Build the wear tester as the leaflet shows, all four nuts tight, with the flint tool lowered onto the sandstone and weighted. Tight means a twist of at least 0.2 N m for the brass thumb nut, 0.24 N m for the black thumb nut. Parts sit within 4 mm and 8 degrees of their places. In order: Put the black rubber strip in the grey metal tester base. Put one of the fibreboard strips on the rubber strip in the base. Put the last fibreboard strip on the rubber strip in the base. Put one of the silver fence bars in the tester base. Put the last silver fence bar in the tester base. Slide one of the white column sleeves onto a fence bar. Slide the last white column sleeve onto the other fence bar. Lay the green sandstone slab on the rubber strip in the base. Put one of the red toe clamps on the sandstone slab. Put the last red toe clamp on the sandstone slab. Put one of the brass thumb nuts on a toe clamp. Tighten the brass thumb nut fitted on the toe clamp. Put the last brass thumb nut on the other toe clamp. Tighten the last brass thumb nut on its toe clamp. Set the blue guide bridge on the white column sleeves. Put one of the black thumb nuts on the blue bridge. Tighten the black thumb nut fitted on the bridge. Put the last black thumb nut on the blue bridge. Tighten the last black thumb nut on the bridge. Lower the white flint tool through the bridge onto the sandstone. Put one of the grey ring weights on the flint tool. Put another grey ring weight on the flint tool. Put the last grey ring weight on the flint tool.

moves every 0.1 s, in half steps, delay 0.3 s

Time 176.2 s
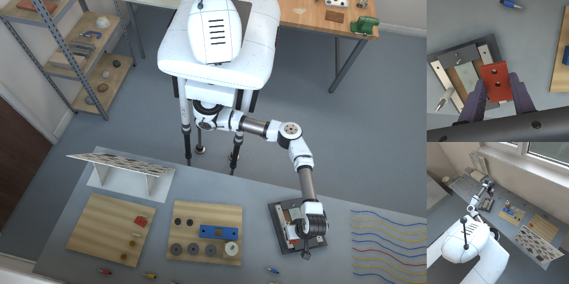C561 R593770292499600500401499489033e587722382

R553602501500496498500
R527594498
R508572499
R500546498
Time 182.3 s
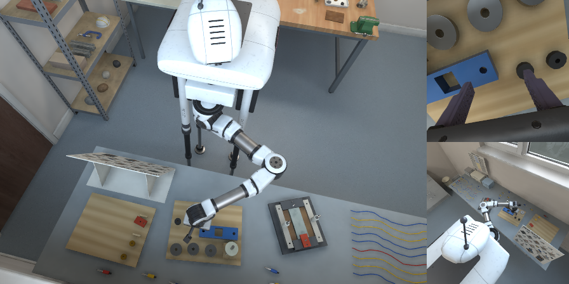C561 R490801309500600500403500525072e569737353

R366508516500512500500
R366510516500512502500
R367512516500514502500
R376516516500514502500
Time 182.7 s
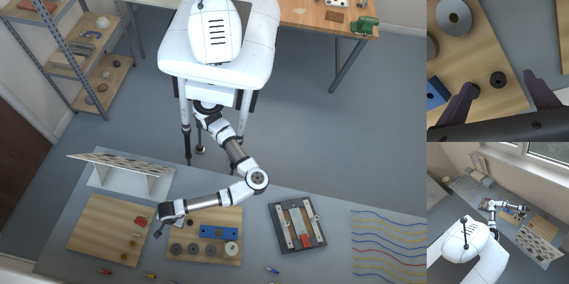C561 R462803313500600500406500534072e549738337

R392518512500510500500e396520479
R421522509498508500500
R452524506
R477520502500502502500
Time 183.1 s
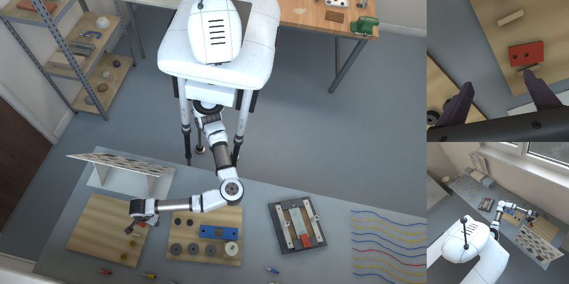C561 R435805316500600501409499542072e525740328

R492508501
R498502500
hold
hold
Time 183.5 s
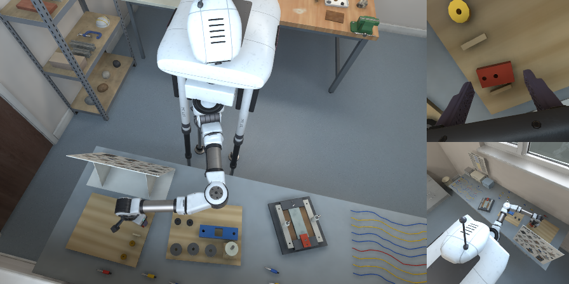C561 R423810318500600501411500546072e513743326

R506516499
R510532500
R508536499
R504528499
R502516500
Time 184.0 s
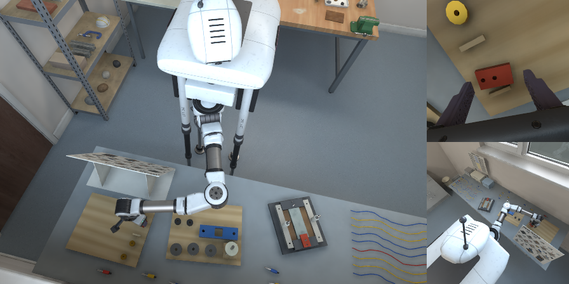C561 R423811318500600501411499546072e513744326

R500506500
hold
R500500500500498500460
R500500500500500500460
